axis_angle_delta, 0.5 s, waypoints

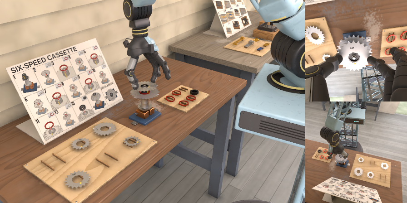R 582 44 158, -13 5 -99, -34 -94 -1, 66, tips 0 -49 176, 30 96 175, 0 40 178, -30 96 175. Camera 19 995 693, 42 -76 -50, -87 -49 0

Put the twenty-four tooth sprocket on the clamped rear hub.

position: -0.1 0.1 -0.3; rotation: -0.36 -0.93 -0.11 4.4; gripper: 5.1; thumb: 0.0 0.7 -0.1; index: 0.0 0.0 0.0; middle: 0.0 -1.1 -0.2; ring: 0.0 0.0 0.0
